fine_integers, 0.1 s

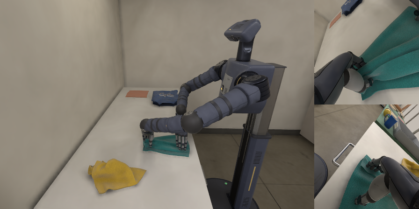R 347 31 823, 0 1 -100, -1 100 1, 89, tips 15 -5 124, 21 99 126, 4 99 125, -13 100 122, -28 99 105. L 557 46 823, 0 0 -100, 0 100 0, 19, tips 16 -30 124, 21 -64 125, 4 -64 125, -13 -59 122, -27 -61 109. Base. Camera 479 995 1487, 4 -93 -38, -100 -4 0
34699,3132,82344,-104,31390,87,8926,1459,-543,12399,2112,9871,12558,410,9895,12530,-1273,10020,12191,-2765,9850,10541,55735,4558,82316,-72,31408,53,1869,1591,-3049,12388,2104,-6443,12533,373,-6393,12513,-1284,-5935,12167,-2738,-6062,10909,0,0,0

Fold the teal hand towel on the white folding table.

34713,3127,82532,-109,31395,36,7793,1459,457,12399,2112,9071,12558,410,8995,12530,-1273,9320,12191,-2765,9150,10841,55749,4558,82500,-72,31412,50,2015,1491,-2849,12388,2104,-6543,12533,373,-6493,12513,-1284,-6035,12167,-2738,-6262,11009,0,0,4
